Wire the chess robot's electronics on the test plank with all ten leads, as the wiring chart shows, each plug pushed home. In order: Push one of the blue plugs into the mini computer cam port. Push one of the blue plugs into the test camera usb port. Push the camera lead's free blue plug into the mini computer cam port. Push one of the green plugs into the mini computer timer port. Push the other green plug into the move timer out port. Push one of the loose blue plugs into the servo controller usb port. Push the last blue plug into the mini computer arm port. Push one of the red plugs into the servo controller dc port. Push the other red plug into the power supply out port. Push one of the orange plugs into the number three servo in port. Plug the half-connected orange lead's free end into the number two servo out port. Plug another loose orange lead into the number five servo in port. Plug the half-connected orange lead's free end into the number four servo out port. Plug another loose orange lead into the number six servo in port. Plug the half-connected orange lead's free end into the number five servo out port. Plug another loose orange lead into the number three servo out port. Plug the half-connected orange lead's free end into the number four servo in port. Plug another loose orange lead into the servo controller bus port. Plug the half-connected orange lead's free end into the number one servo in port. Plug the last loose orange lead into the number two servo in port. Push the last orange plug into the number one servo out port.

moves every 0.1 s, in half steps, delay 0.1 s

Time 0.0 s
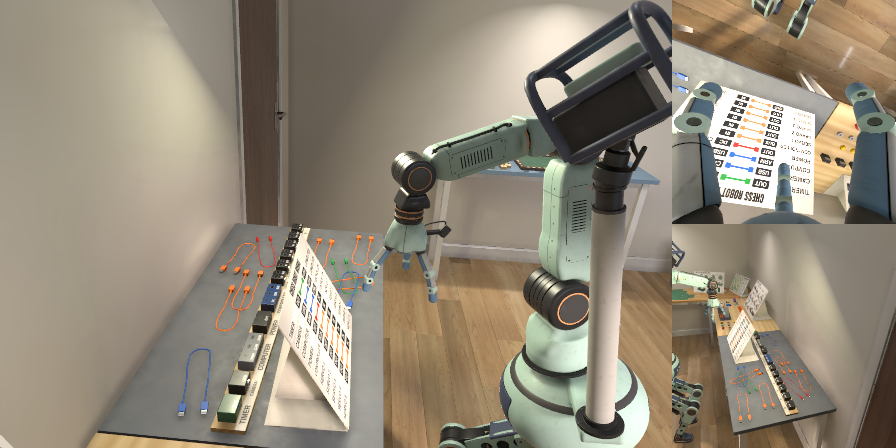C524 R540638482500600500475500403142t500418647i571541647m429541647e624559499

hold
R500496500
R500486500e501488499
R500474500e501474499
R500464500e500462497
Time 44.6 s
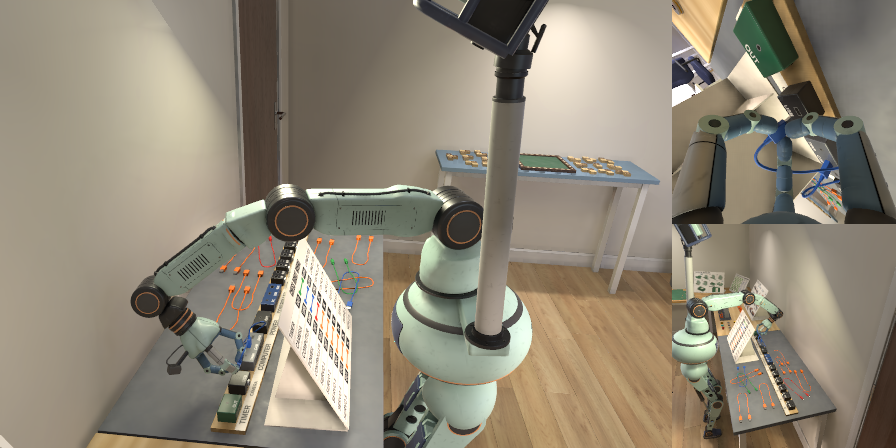C524 R449691471570571494473535590013t500483633i509505629m486509632e478603490

hold
hold
R501508498500496500500
R503516497502494501500
R503516497
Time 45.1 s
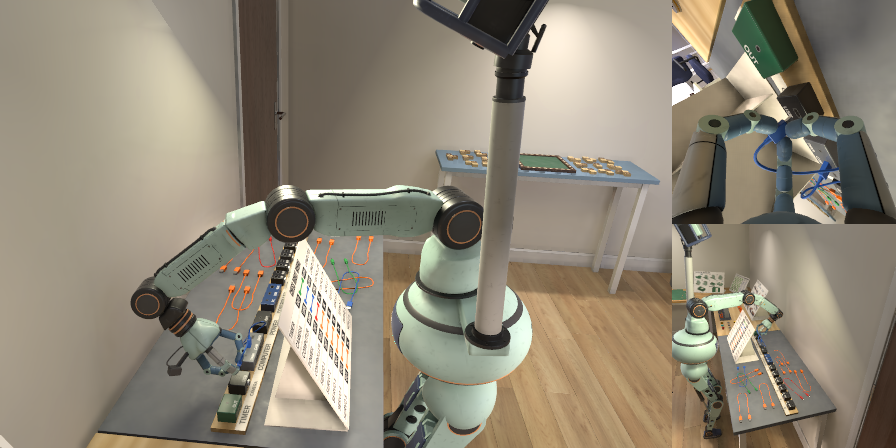C524 R449693471570571496471534589013t500483633i509505629m486509632e478604489

R502510500
R503508503
R505506505
R505504503
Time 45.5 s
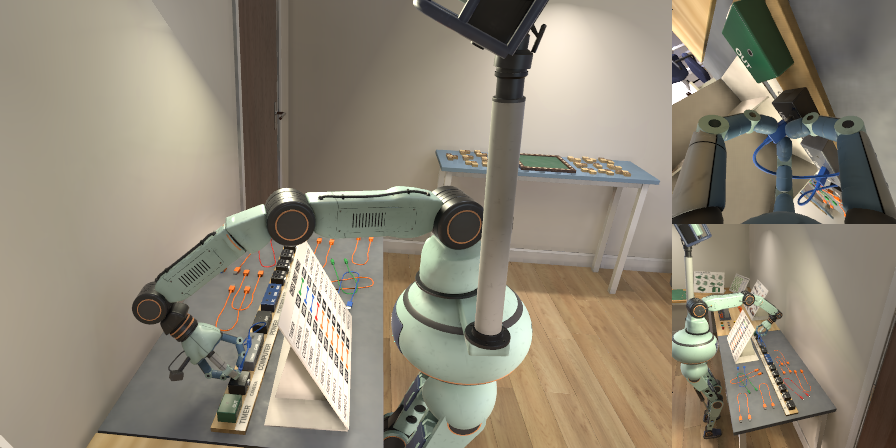C524 R450695472570571496470534589013t500483633i509505629m486509632e478605489

R503504503
R500504502t500504497m505494496
R496502499
R491502498t500505497i499499500m506494495
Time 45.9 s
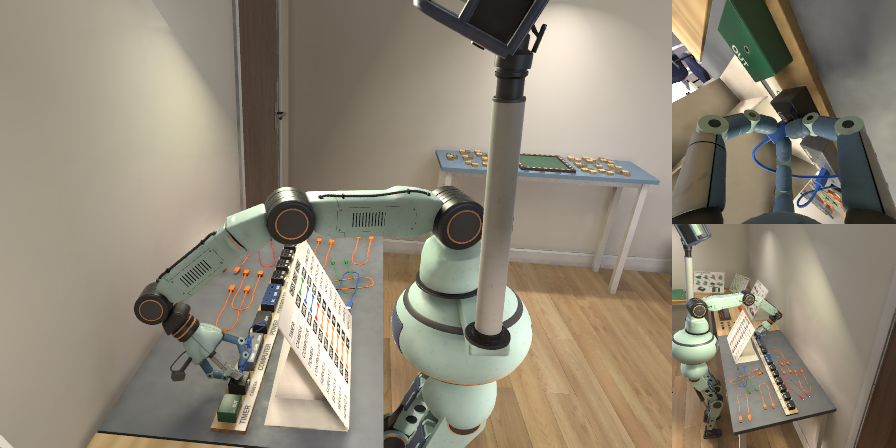C524 R450695472570571496470534589014t500483633i509505629m485508632e478605489

R489502498t500506496i497498499m508494494
Rt500505497i499499500m507495495
Rt500506496i498499499m508494494
Rt500507495i498499498m509493493
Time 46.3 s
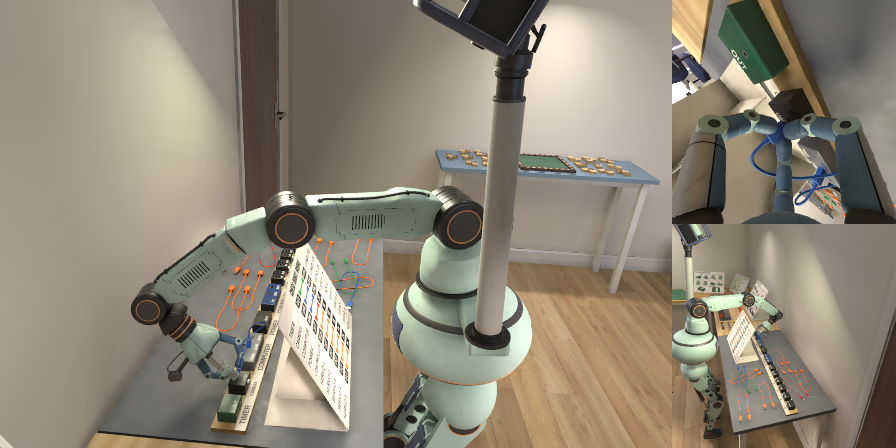C524 R449695472570571496470534589012t500483633i507504629m486509632e478607489

Rt500508495i497498497m510492492
Rt500509495i496498497m511491491
hold
hold
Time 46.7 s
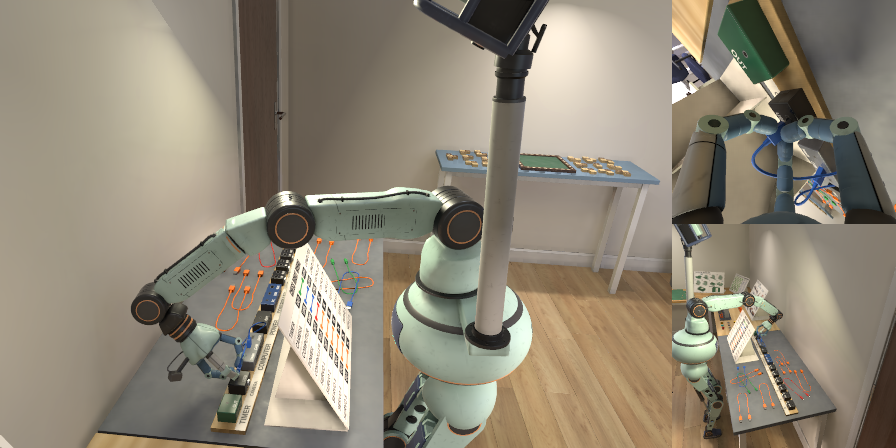C524 R449695472570571496470534589009t500484632i504502626m487510631e478607489

R498502500
hold
hold
hold
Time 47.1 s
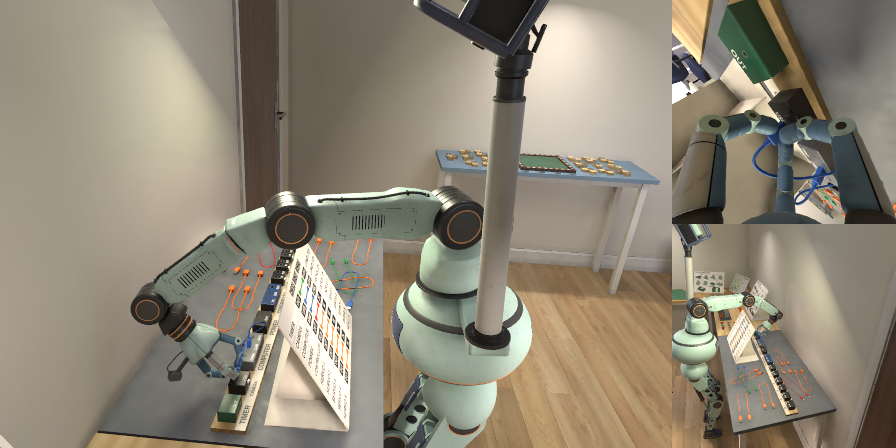C524 R449695472570571496470534589008t500484632i503502625m487510631e478607489

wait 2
R500498500
R500494500
R506486499t500507495i502501501m507490493
R510482498t500504497i505503504m501491497
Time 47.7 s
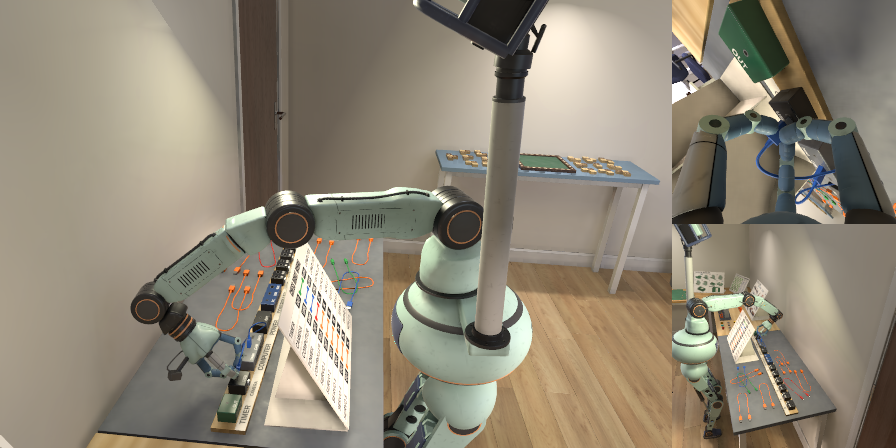C524 R449695472570571496470534589007t500484632i503502625m490511631e478605489

R508486498t500503498i506504504m499491498
hold
Ri502501501
Rt500506498i499499500m505495497
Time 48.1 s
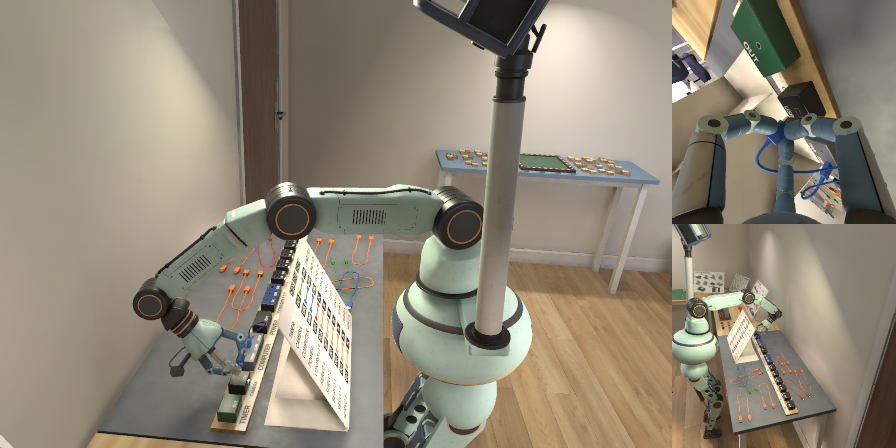C524 R450692471570571496470534589013t500483632i509505629m487509632e478602489

hold
hold
hold
hold
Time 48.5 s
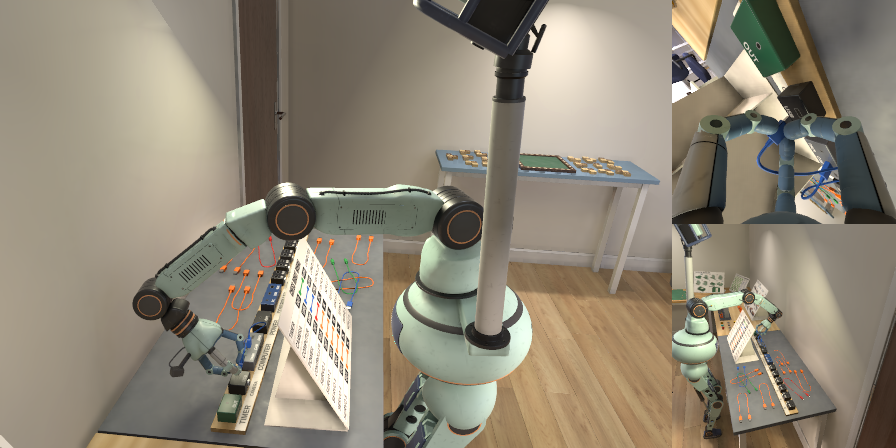C524 R450692471570571496470534589011t500484633i507504629m489511632e478602489

R495506497510504500500
R491510496518508498500
R493512498512506499500
R500510500
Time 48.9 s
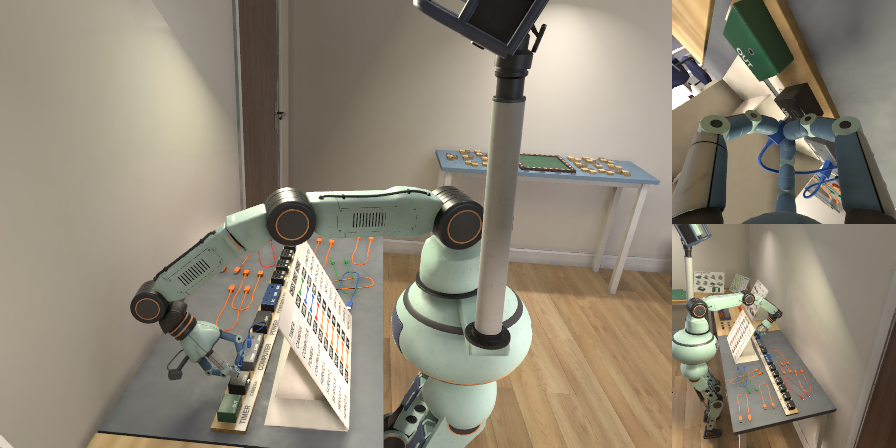C524 R449694471571571499474527593010t500484633i507504629m489511632e478607487

R502506501
R505504503
R505504503
R505504503
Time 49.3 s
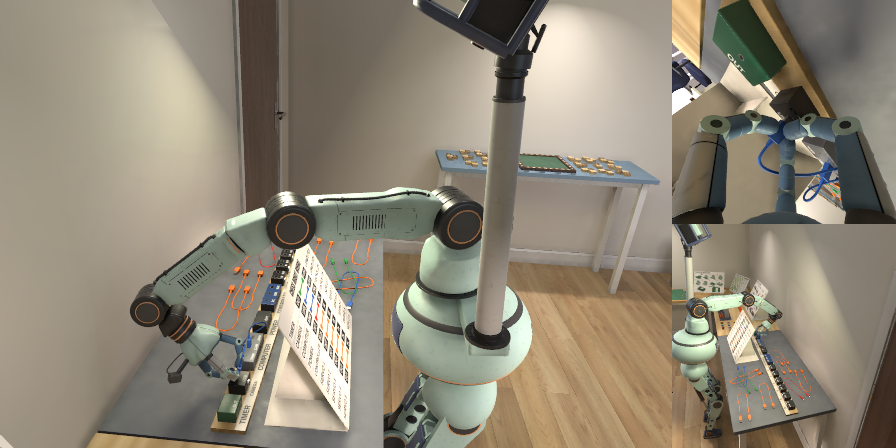C524 R450695471570571499474527593010t500484633i507504629m489511632e478606488

R500504502
R496502499
R494502499t500505497
R491502498t500506496i498499499m505492495
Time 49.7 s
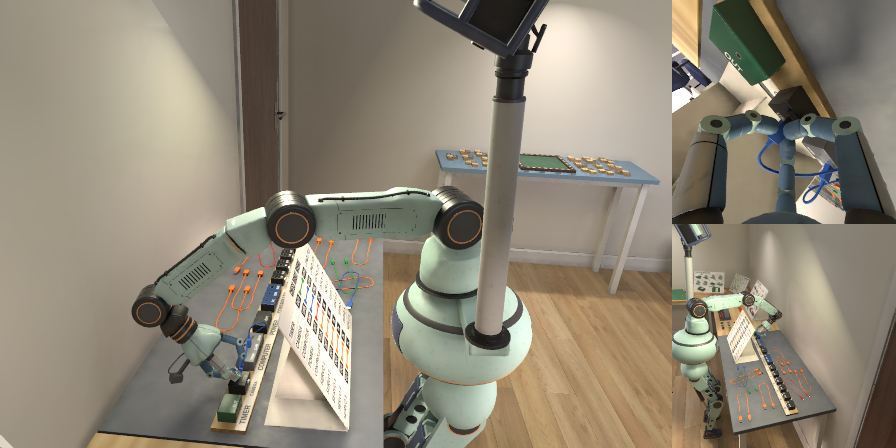C524 R449695472570571499474527593010t500484633i507504629m489511632e478607488

Rt500507495i497498498m506491494
Rt500509495i495497497m509490493
R500502500t500510494i495497497m510489492
Rt500511493i496497497m511488491
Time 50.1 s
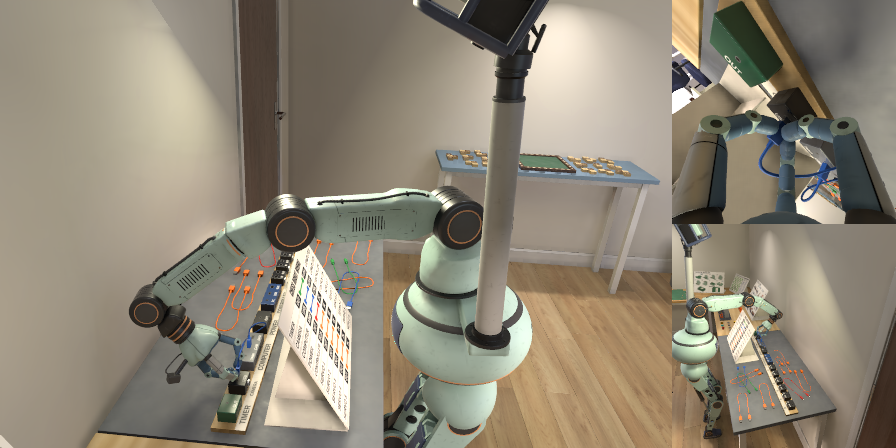C524 R448695472570571499474527593007t500485633i504502627m490512632e478608488

Ri497498498
Rt500511493i498499499m510487491
hold
hold
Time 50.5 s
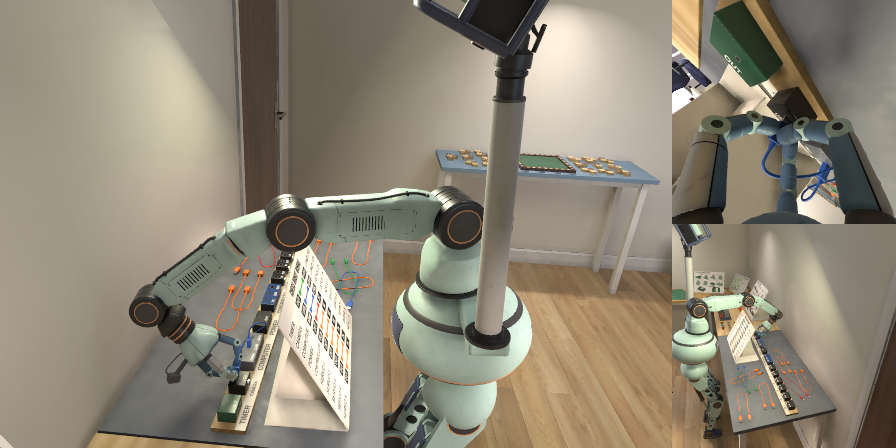C524 R448695472570571499474527593004t500486632i501500625m492513632e478608488

R500504498502494500500t500513492i497498498m511485489
R499504496502488500500t500515491i495497497m514484487
R499504496500488500500t500515490i495497496m514484486
R500506498498492500500t500516490i496498497m515483485
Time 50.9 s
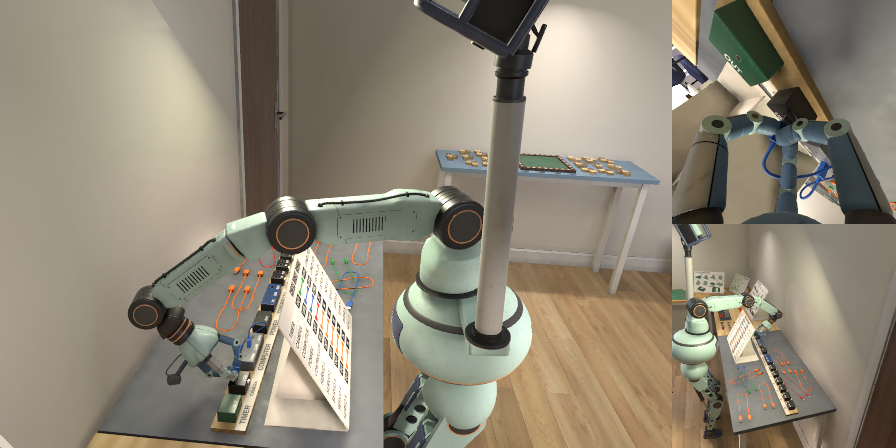C524 R448695471570571503469526592005t500486633i498499623m492513633e479610486

R498506499500504500500i497498499m515482485
R498506500500516500500
R499506502500522500500
R500506502500520500500
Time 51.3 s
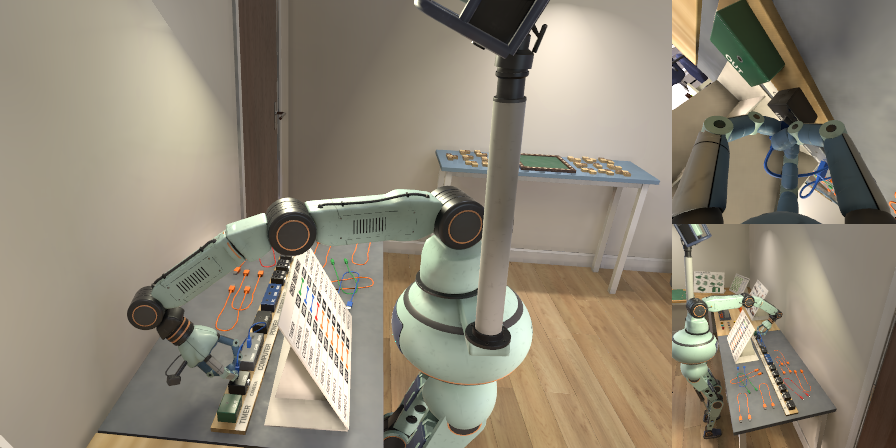C524 R448695471571571499475526593007t500487633i495497621m494514632e478609488

R500506500500506500500t500516489i499500501m514481485
R499508496498494500500
R497508497499490502500
R498510499500490502500
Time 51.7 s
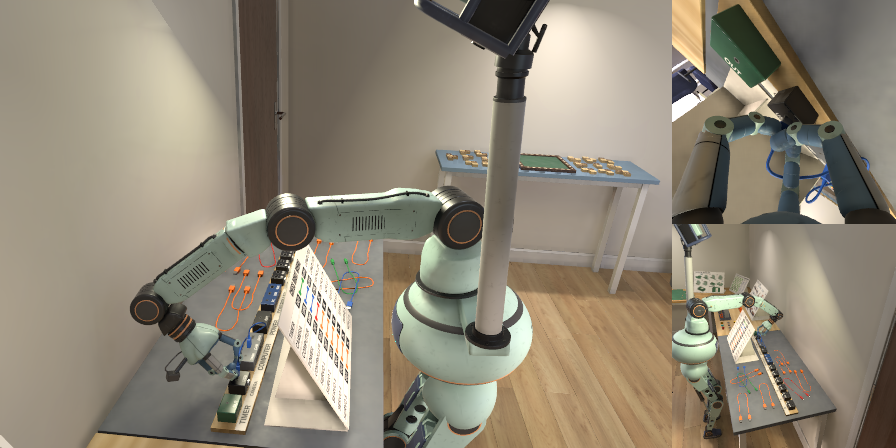C524 R448695471570571497478527594003t500491632i493496620m499511630e478609488

Rt500512492i500501505m510486489
R500502500
Rm511488488
Rt500512491i499500504m512487486
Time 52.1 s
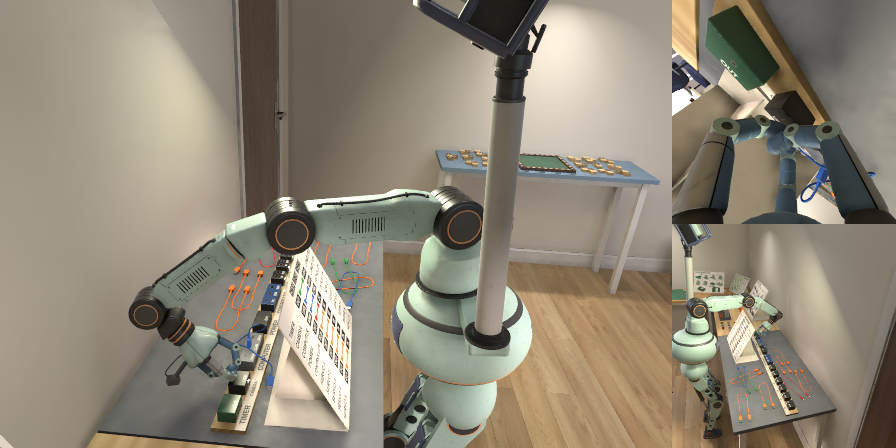C524 R448697471570571499474526593000t500494631i492495618m499506631e478610487

Rt500513491m512487486
R500492500t500511492i501501505m512490488
R500464500t500497503i513508514m497499503
R498440511497494503500t500470513i540524527m468513514
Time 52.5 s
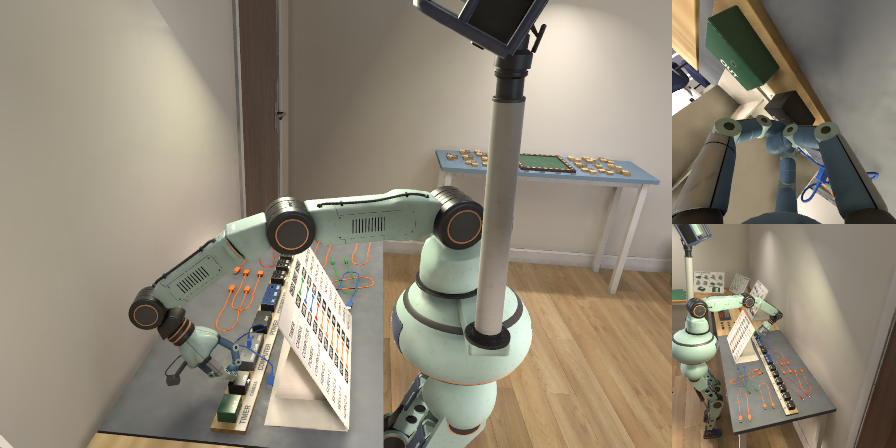C524 R448695471570571499474526593000t500495633i491494619m500507632e478607488

R499436539490476511500t500449514i550530526m453524514
R499446566485460516500i551530519m456523509
R500462578482448519500t500473501i532519504m472514502
R501478580484442518500m487504500
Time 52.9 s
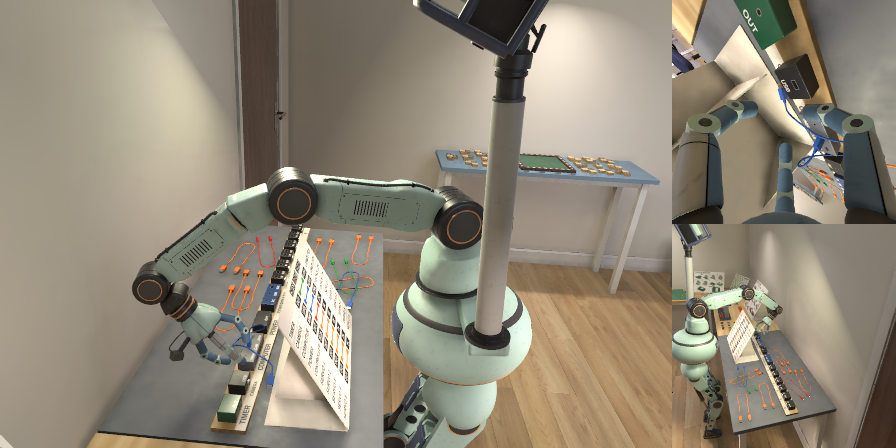C524 R448683482563578507453530583085t500447647i540523647m456528647e481585491

R500484576486440518500
R499486572489440515500t500497500
R499486572491438514500
R499486572493438512500i501500500
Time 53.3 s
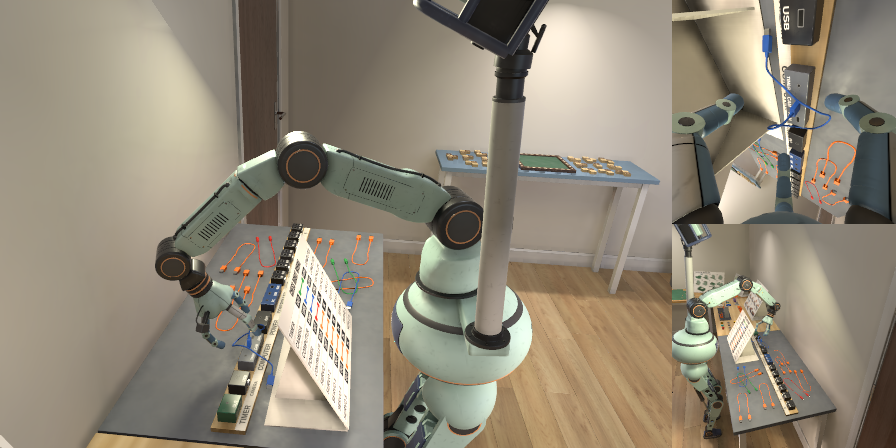C524 R447680498546586523419529551103t500441647i551530647m448529647e486570495

R499486574496438509500
R501488580500438508500
R500492586501440506500
R499502582503448503500
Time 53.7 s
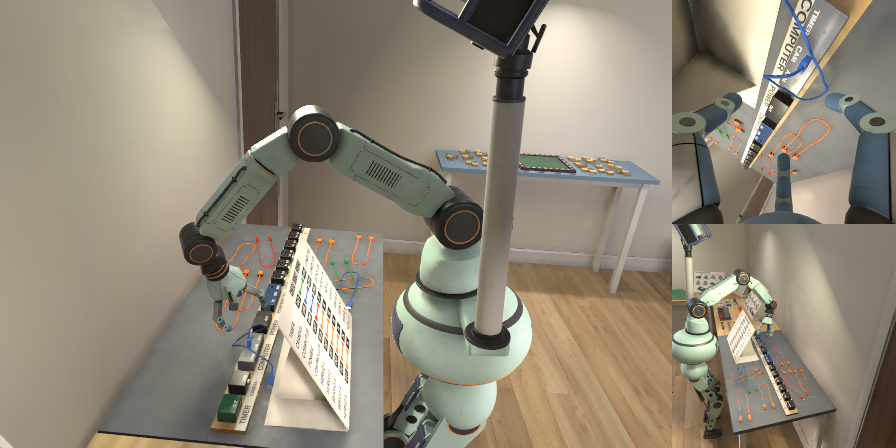C524 R447677516525589537403524509104t500440647i552530647m448529647e492559500

R499526554502466501500
R501540520500486502500
R500530502500496500500
R500508500
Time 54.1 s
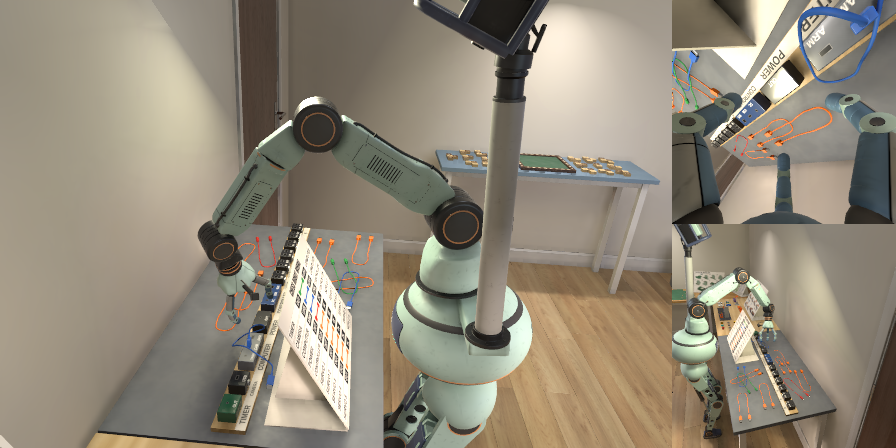C524 R447683526516589542403523488104t500440647i552530647m448529647e491560503

hold
hold
R501524496
R502546491
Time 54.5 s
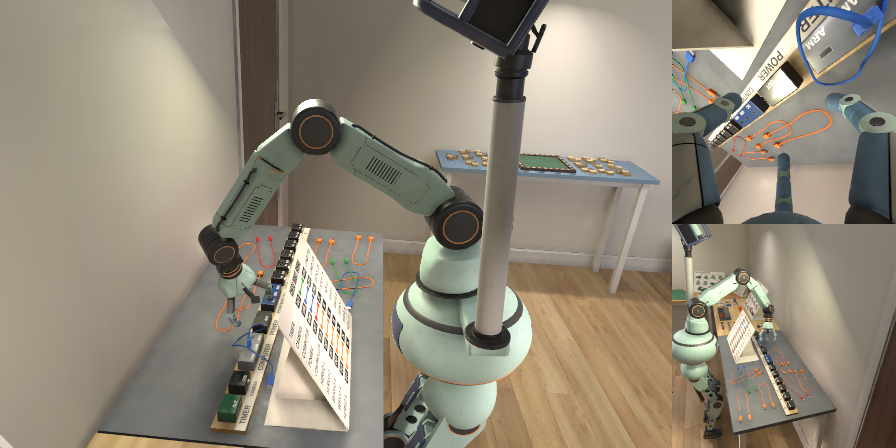C524 R447683526516589542403523488104t500440647i552530647m448529647e490561502

R500550492
R499542496
R500536500
R502528501
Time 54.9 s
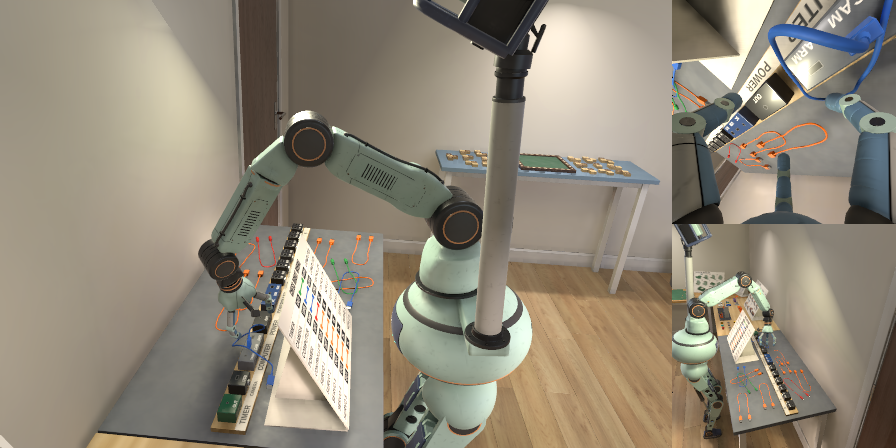C524 R447694524516589542403523488104t500440647i552530647m448529647e486568502

R502520500
R498514499
R491506498
R485502497
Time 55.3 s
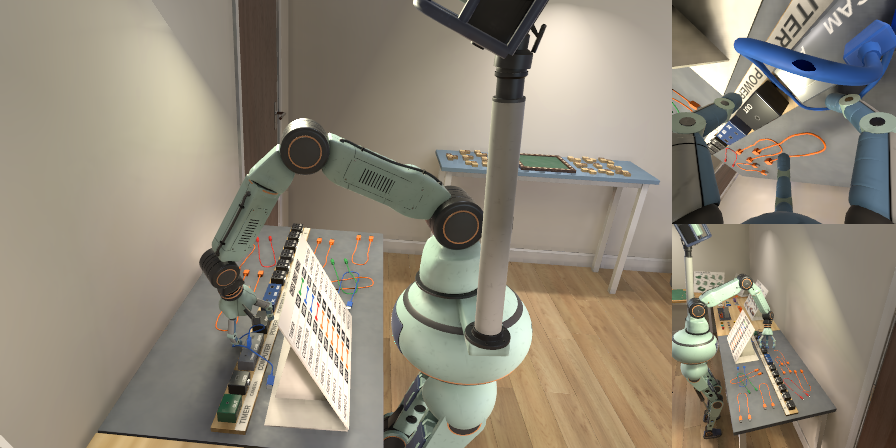C524 R446698524516589542403523488104t500440647i552530647m448529647e485571501

R474500494
R467500491
R465500492
R465500490
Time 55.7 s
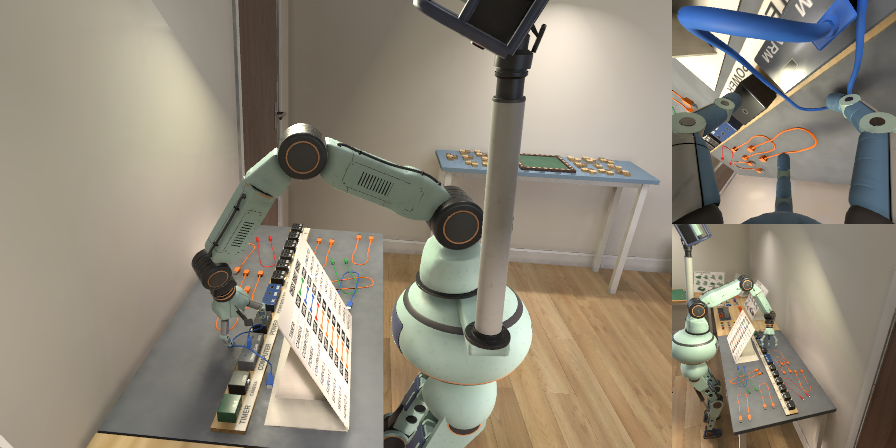C524 R441698523516589542403523488104t500440647i552530647m448529647e483574501

R464500488
R466500486
R469502481
R470500478500498502500
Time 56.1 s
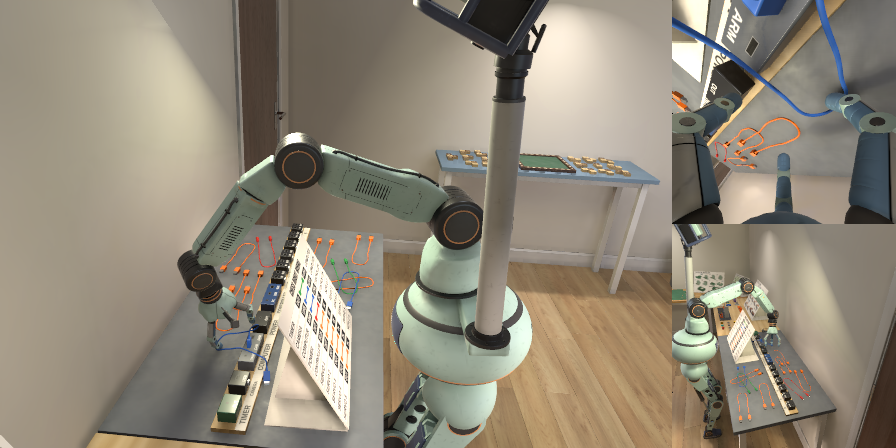C524 R433697520516589542403523489104t500440647i552529647m448529647e482579499

R472500476
R471500474
R473502474
R473502474
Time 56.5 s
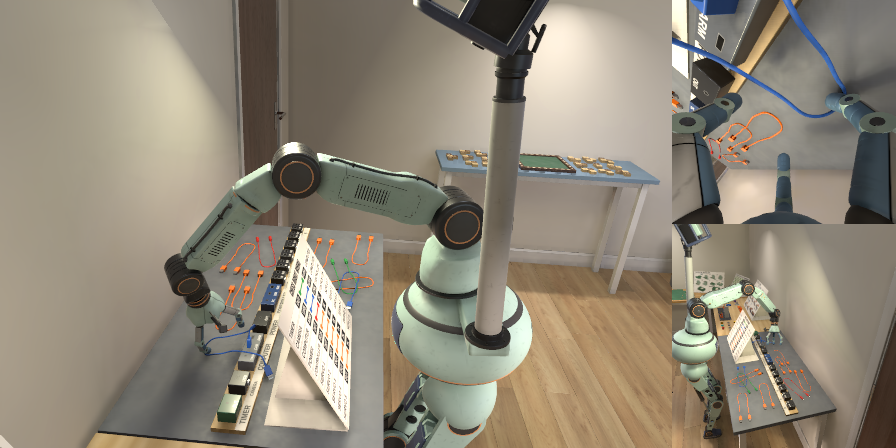C524 R427698515516589542403523488104t500440647i552529647m448529647e480584496

R474500476
R472500478
R469500483i500501500
R465502484
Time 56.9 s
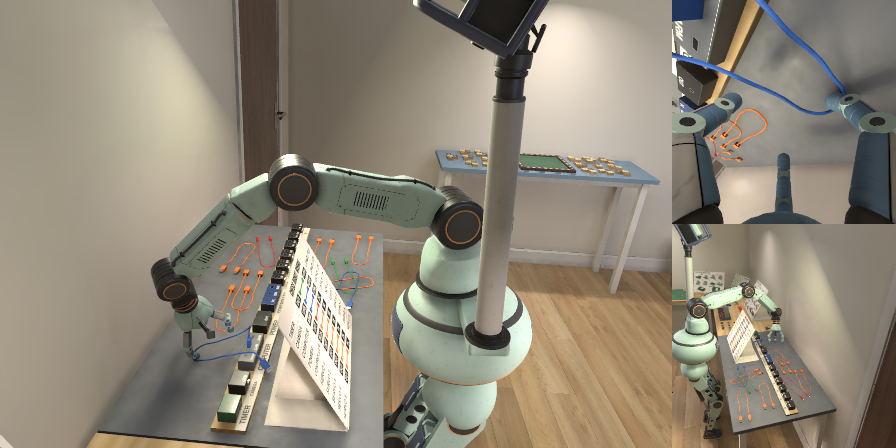C524 R421698509516589542403523488104t500440647i552529647m448529647e479591493

R464502486
R465502490i500502500
R468500493i500506500
R472500494502502501500i500511500
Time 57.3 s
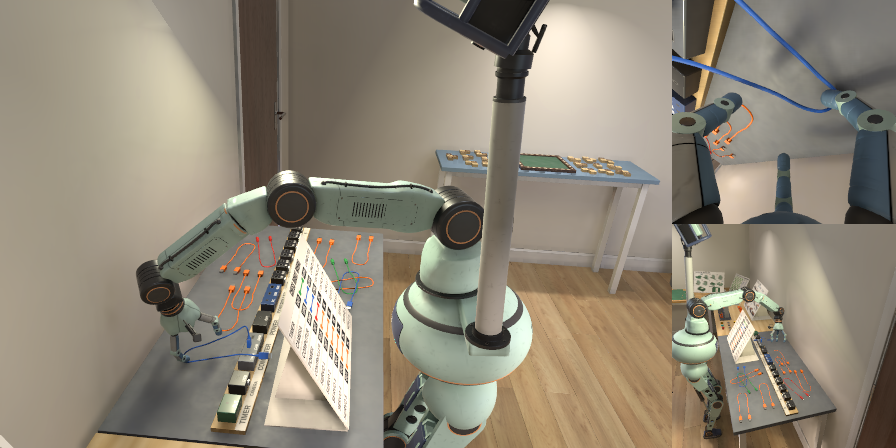C524 R414698507516589542404524487101t500440647i552520646m448529647e478600492

R481502496i500516500
Ri501515500
Ri501508500
Ri502506500
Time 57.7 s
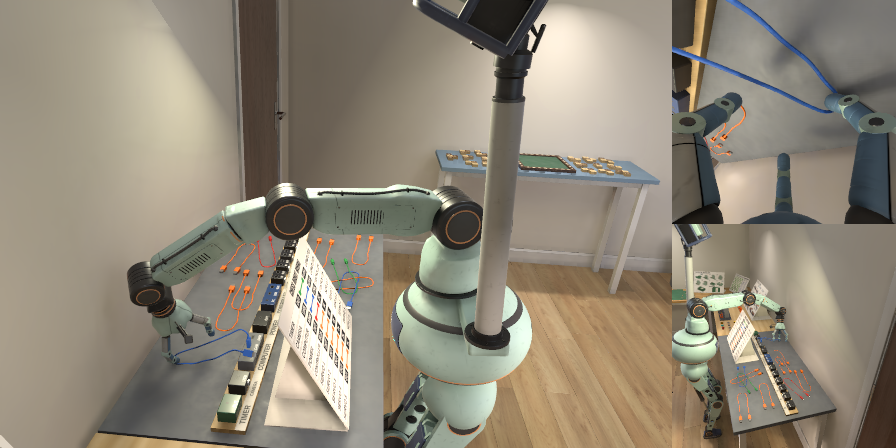C524 R411698506516589543404523488104t500440647i551532647m448529647e478603492

Ri502504499
hold
Ri502502499
Ri502501500
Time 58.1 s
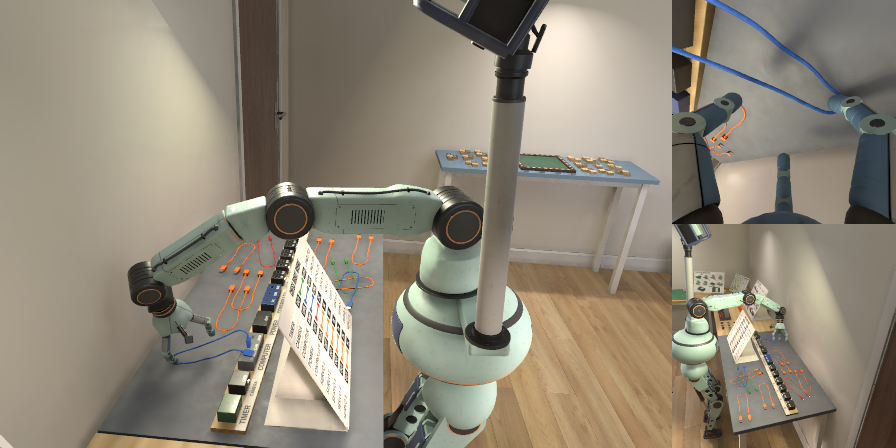C524 R411698506516589543403523488105t500440647i551534647m448529647e478603492

Ri502500500
R497502503496502501500
R492504508489504505500i502499500
R488508519483508508500
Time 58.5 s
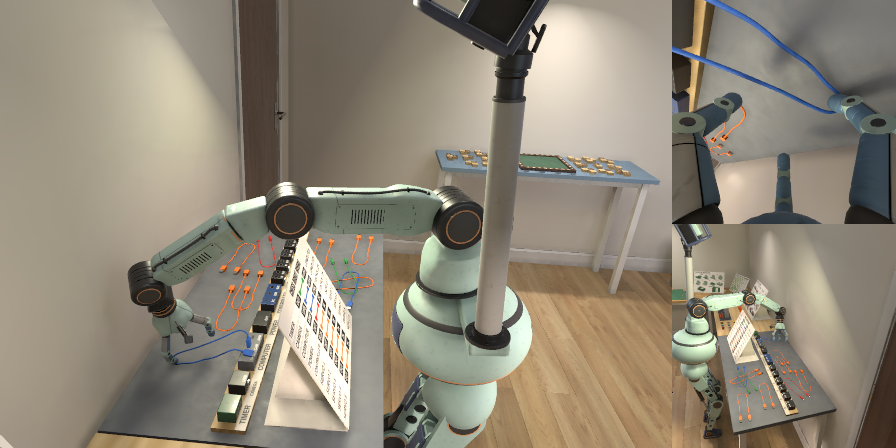C524 R411698507516590540403522488105t500440647i552532647m448529647e478602493

R487510532480510509500
R489510540480510509500i500501500
R489508542483508508500
R489504542489504505500
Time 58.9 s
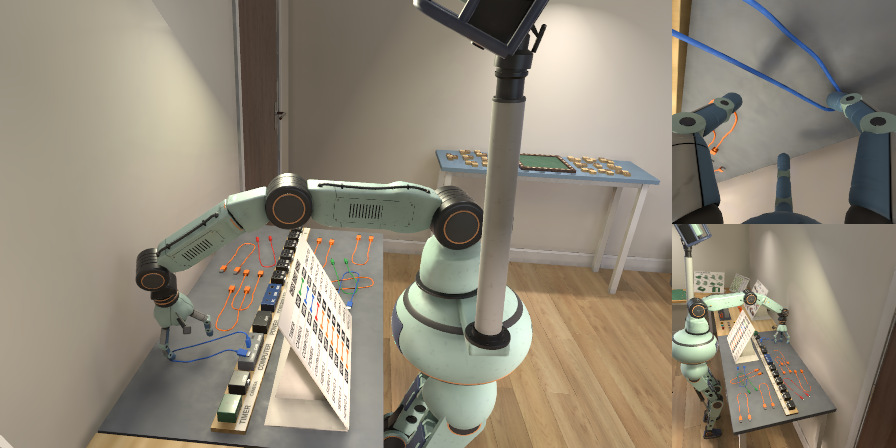C524 R408700513512596527401514492104t500440647i553530647m448529647e477599502

R489502542i499501500
R490502544
R491502541i499502500
R494500543i499503499
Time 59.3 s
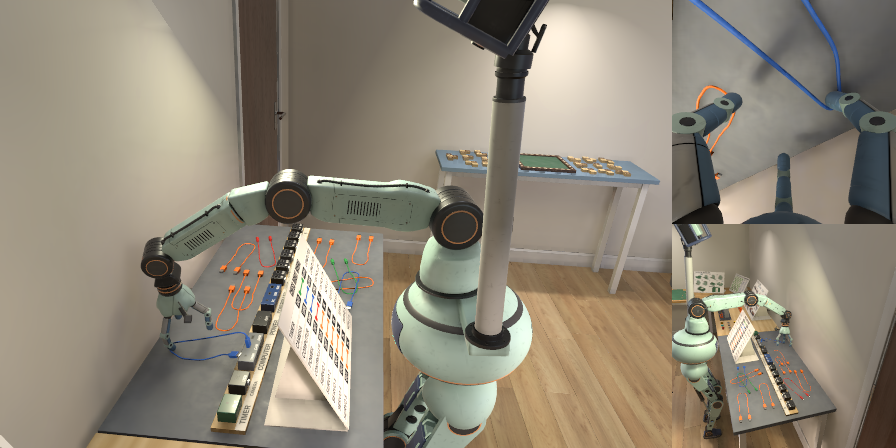C524 R406700522511597523401513493104t500440647i553528647m448529647e477601508

R496500542i499504499
R498502544
R500502543i499505500
R502502543i499505500
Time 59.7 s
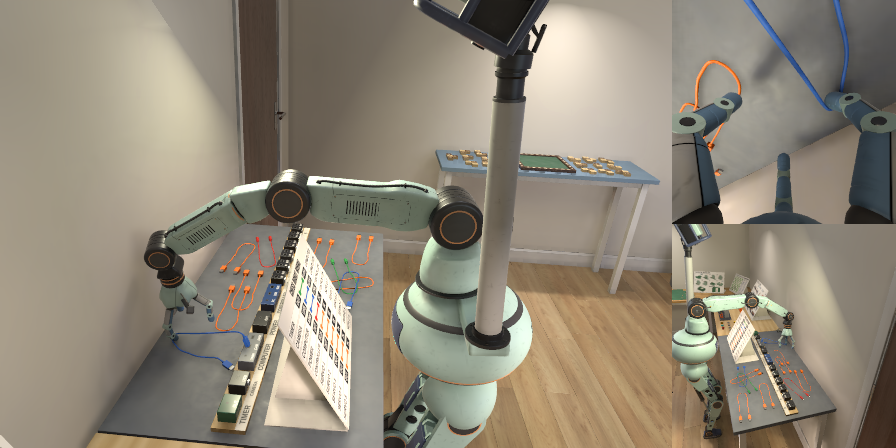C524 R406700531511597523401513492103t500440647i552528646m448529647e477602513

R502500543
R503500545i497507501
R501502545i497508501
R499502539i495510501
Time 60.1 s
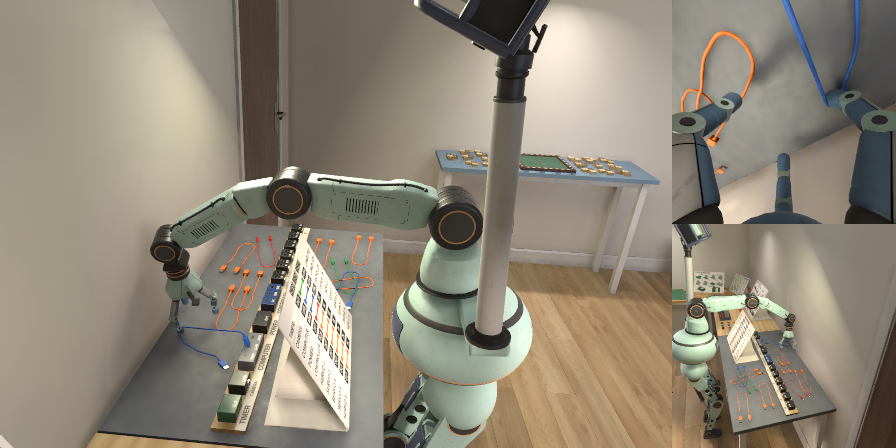C524 R407700540511597523401513492105t500440647i555526646m448529647e477602517

R500502533
R504500518i495506500
R513498495i500497500
R516486480i501495500
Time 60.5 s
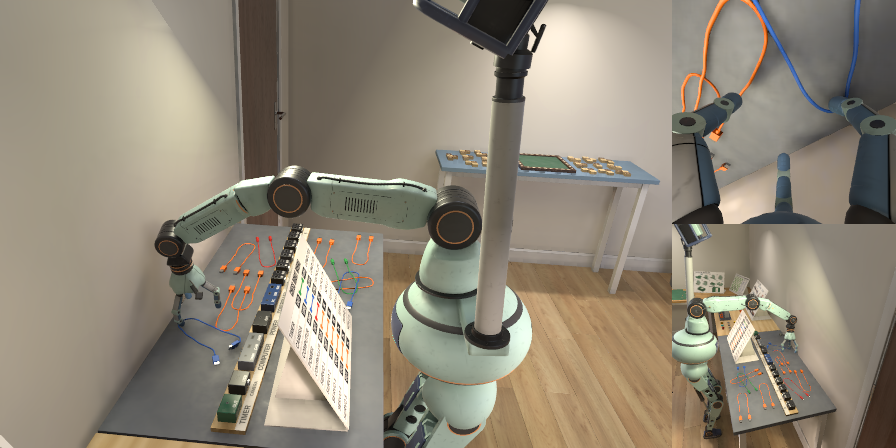C524 R408700546511597523401513493105t500440647i550535647m448529647e478600519

R514472472i502495500
R511454469
R510438467
R508448475
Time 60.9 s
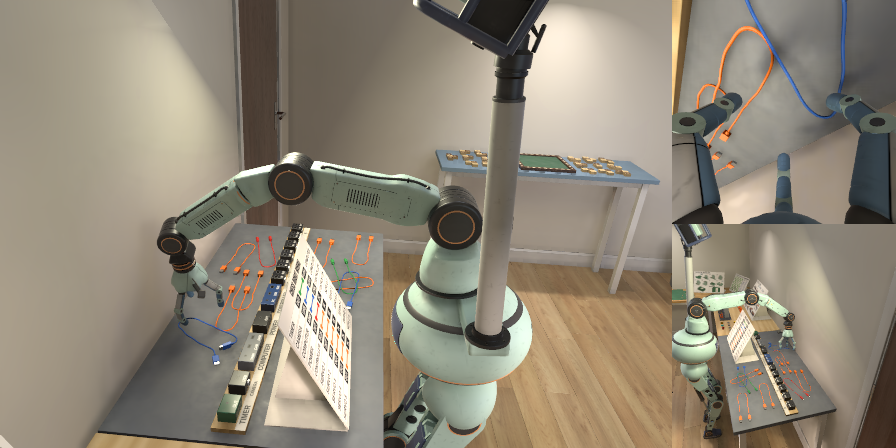C524 R410693540510597523401512493104t500440647i552530647m448529647e479588516

R503478489
R500496498
hold
Rt500501500i499500500
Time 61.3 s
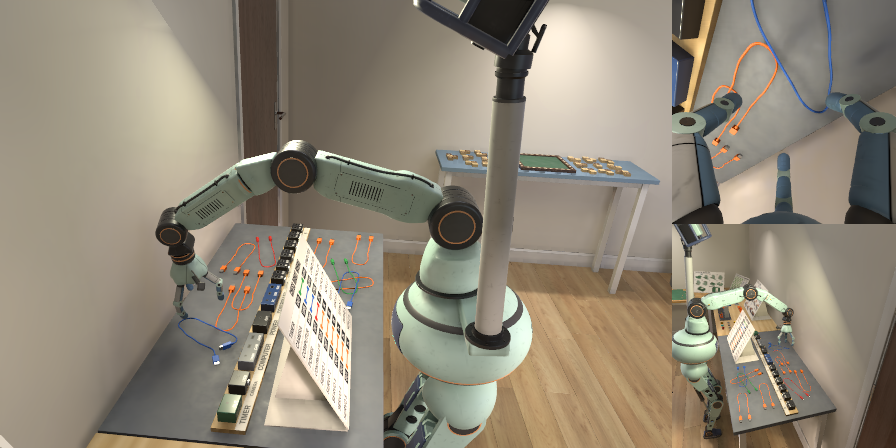C524 R411688537511597523401513493104t500440647i552530647m448529647e480586515

R503484495498500499500t500512500i490494500m510495500
R506460490495496497500
R518464473486484493500i490494500m510495500
R537492448473470490500t500504500i490494496m510494496
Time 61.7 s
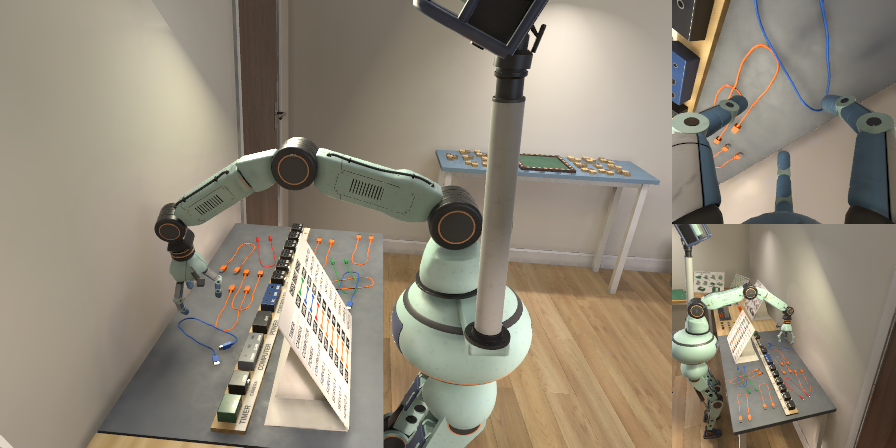C524 R412683535511597521402514489085t500450647i544525647m456525647e481580515

R545514438462462489500t500503499i489494492m510494492
R543520438456460490500t500507497i489494489m510494490
R540520443455460492500t500511491i489494489m511494489
R539518447453460495500t500512489i490495493m510494493
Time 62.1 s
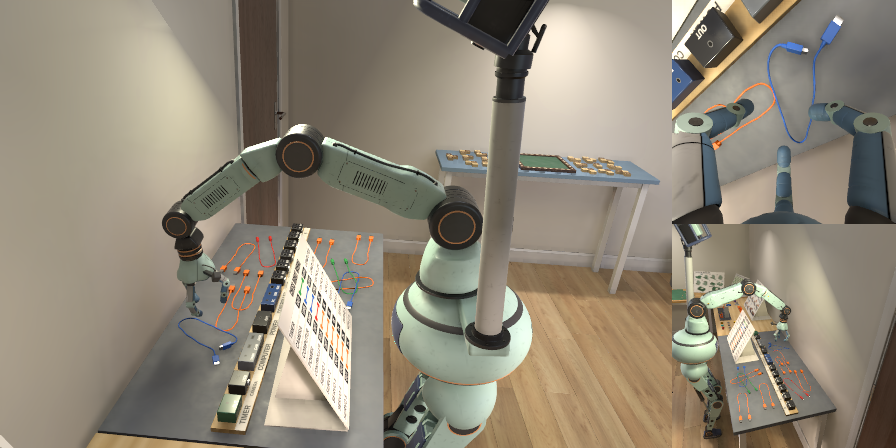C524 R421685522516599497410513458060t500457645i531518638m469518638e483576516

R537518448454460499500t500512489i491495497m509495496
R538520446453460501500t500509494i495497499
R542526443454462505500t500506497i497498500m504498499
R546534435454462507500t500505499
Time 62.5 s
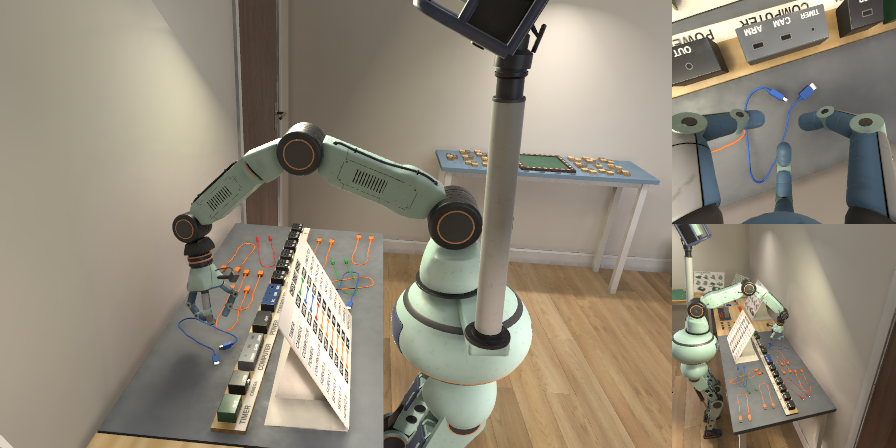C524 R430689509521593471427495432036t500471633i521512633m478513633e483577518

R537542448465472506500t500498502i499499500
R519550475481486505500t500500499i496497498m504497498
R507542494t500501499i499500500m500499500
R502520500t500505497i497498498m503498498
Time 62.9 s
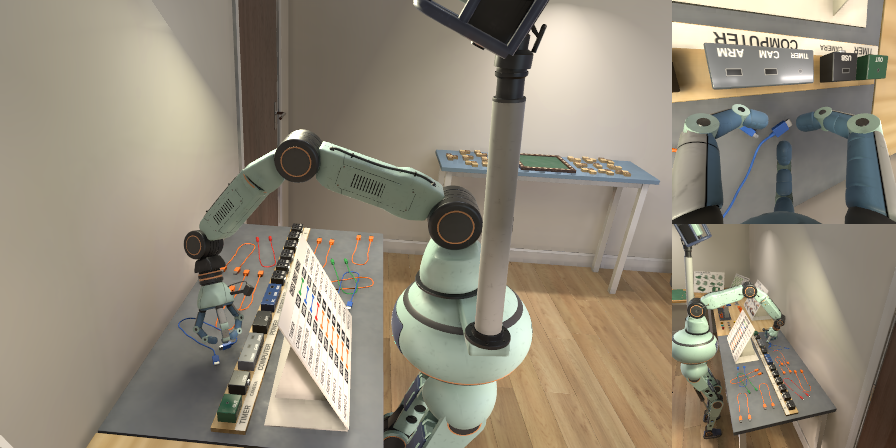C524 R436698500523587456440477423031t500472633i519511632m481511632e481583519

R500504500t500507497i494497497m506497497
Rt500502500i499500500m501500500
Rt500500502i503502502m497502502
Rt500499502
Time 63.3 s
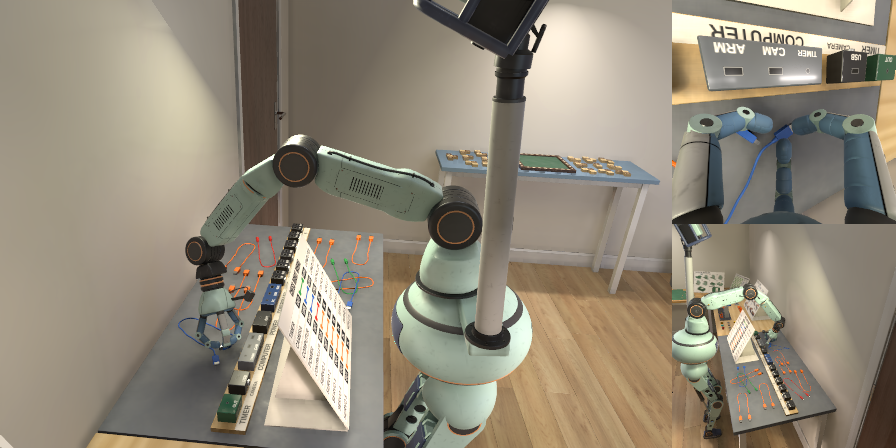C524 R436700500523587456440477423023t500478631i516509631m484509630e481583519

hold
hold
R485508487500498500500
R474516476
